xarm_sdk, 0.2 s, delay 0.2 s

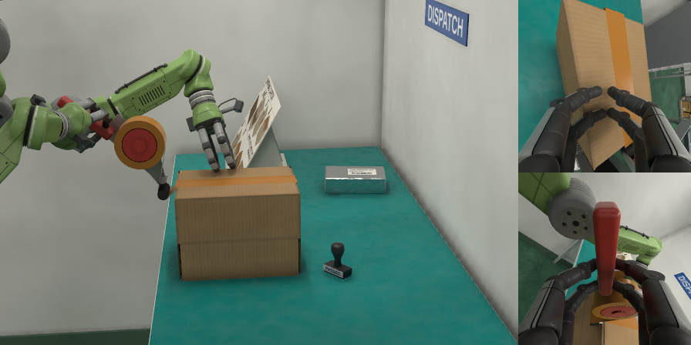R 310 86 335, 37 89 -26, 62 -2 79, 15, tips 19 -14 146, 18 17 147, -18 17 145, -18 -14 146. L 584 144 212, 22 -58 -78, -22 -81 54, 6, tips 18 11 147, 18 -11 147, -18 -4 144, -18 12 146. Base. Camera 482 -1531 765, 10 94 -32, 99 -12 -2
right.set_servo_cartesian([309.7, 85.7, 335.3, 108.4, -34.0, 146.9])
right.set_gripper_position(102)
right.move_thumb(19.2, -13.6, 145.9)
right.move_index(18.4, 17.4, 146.5)
right.move_middle(-18.4, 16.7, 145.4)
right.move_ring(-18.4, -14.4, 146.3)
left.set_servo_cartesian([584.4, 143.5, 212.2, 145.2, -18.3, -3.2])
left.set_gripper_position(43)
left.move_thumb(18.1, 11.1, 146.9)
left.move_index(18.4, -11.3, 146.9)
left.move_middle(-18.4, -4.0, 143.6)
left.move_ring(-18.4, 11.7, 146.5)
base.move(0.0, 0.0, 0.0)

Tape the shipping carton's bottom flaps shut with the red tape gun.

right.set_servo_cartesian([305.9, 86.3, 310.0, 99.9, -27.7, 149.7])
right.set_gripper_position(1)
right.move_thumb(18.2, 14.8, 128.6)
right.move_index(17.4, -22.4, 123.4)
right.move_middle(-18.4, -22.8, 121.7)
right.move_ring(-18.4, 24.9, 120.1)
left.set_servo_cartesian([583.3, 143.0, 204.7, 145.3, -18.1, -3.2])
left.set_gripper_position(42)
left.move_thumb(18.1, 11.3, 147.0)
left.move_index(18.4, -11.5, 146.9)
left.move_middle(-18.4, -33.2, 151.9)
left.move_ring(-18.4, 11.3, 146.5)
base.move(0.1, 0.1, 0.0)
